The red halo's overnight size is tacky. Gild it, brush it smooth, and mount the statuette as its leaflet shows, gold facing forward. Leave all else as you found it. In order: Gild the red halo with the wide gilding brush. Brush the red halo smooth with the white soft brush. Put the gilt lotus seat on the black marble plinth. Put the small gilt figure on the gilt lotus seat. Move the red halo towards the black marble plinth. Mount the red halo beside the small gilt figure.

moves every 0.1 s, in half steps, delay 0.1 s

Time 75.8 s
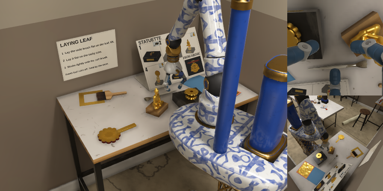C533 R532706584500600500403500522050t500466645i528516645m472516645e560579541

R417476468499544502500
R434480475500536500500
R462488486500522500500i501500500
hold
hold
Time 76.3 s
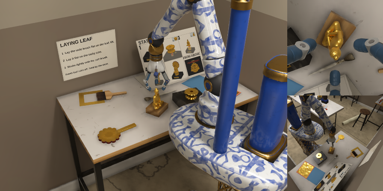C533 R513700576501600501416500555061t500461646i533520646m467519647e552578536

hold
R501514513498498501500
R500530523
R500544531498500499500
R501550527498502499500
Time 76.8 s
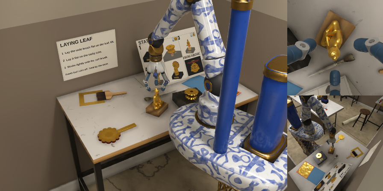C533 R513703578500600499416500555061t500461646i533519646m467519647e551580539

R502554517
R501554504
R500550500
R501544498t500502500i498499500m502499500
R502532501t500508500i493496500m507496500
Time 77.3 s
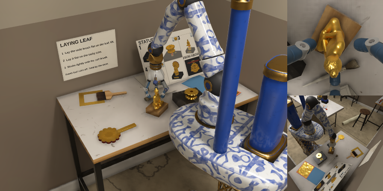C533 R513717582500600498417501555061t500461646i533519646m467519647e545588549

R500520500t500511500i490494500m510494500
Rt500511500i490494500m510494500
R500502500t500503500i496497499m505498499
Rt500510497i486492495m514492495
Rt500503500i497498500m503498500
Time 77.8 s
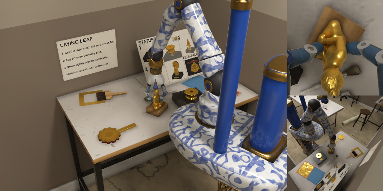C533 R513722582500600498417501555038t500473646i523513646m477513646e543590552

Rt500503501i501501501m499500501
Rt500501500i499499500m501499500
R501500498t500510495i486492493m514492493
Rt500520490i474485485m526485485
Rt500521489i475485484m525485484
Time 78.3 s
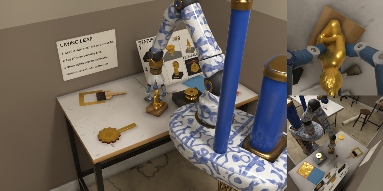C533 R514722582500600498417501555025t500478645i517510645m483510645e543590552

Rt500522489i482485488m518485488
Rt500524488i488484490m512483490
R500498500t500523489i489483490m510482490
R500494500t500522489i489482490
R500488500
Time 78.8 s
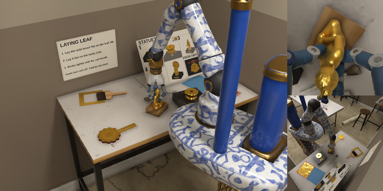C533 R513722582500600499417501555017t500477646i508511642m492510642e543590552

R500484500i491481490m509482490
R500480500
R500478500t500523488i492481490m508481490
R500482500
Rt500524488i493481491m507481491
